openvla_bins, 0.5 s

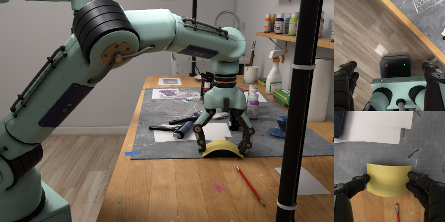R 161 100 861, 2 96 29, 100 0 -8, 91, tips 0 -59 177, 15 54 178, -15 54 178. L -308 -164 1152, 1 96 29, 71 20 -68, 152, tips 0 92 177, 15 -91 178, -15 -91 178. Camera 370, -1 -96 -29

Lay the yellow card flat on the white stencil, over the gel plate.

128 123 126 128 128 128 121 128 134 128 128 122 128 128 122 128 128 128 128 128 128 128 255 128 128 128 128 128 128 128 128 128
